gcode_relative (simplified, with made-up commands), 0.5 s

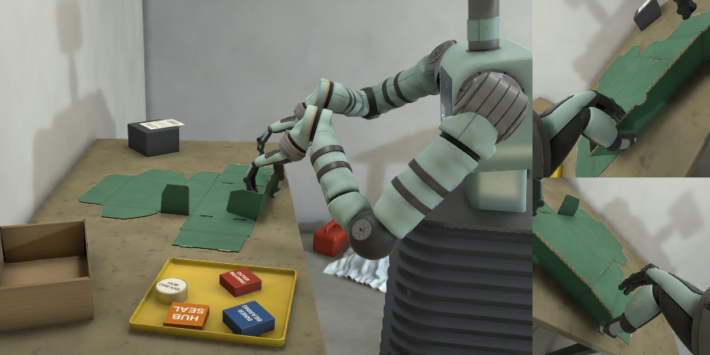R 492 -158 73, 14 0 -99, 99 -1 14, 61, tips 13 2 104, 17 75 105, 3 76 105. L 488 49 51, 7 0 -100, -100 6 -7, 29, tips 12 -19 104, 17 -60 105, 4 -61 105. Base. Camera 307 1300 537, 13 -93 -34, -99 -15 4

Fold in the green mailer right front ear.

T1 G91 G1 X-1.2 Y1.0 Z0.4 A0.0 B0.0 C0.0 S60.5
T2 G91 G1 X-0.3 Y-0.1 Z-2.5 A0.0 B0.0 C0.0 S29.5
